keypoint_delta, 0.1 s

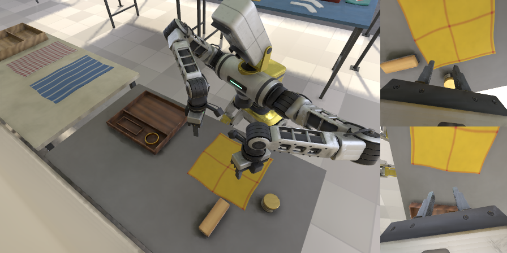R 4 641 533, 0 100 0, -27 0 -96, 45. L 163 658 342, -1 100 0, 92 1 39, 45. Base. Camera 771, -3 76 65, 100 4 0

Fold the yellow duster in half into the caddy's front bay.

R520518479506500490493500512 L523510510487500510516500491 B500500500
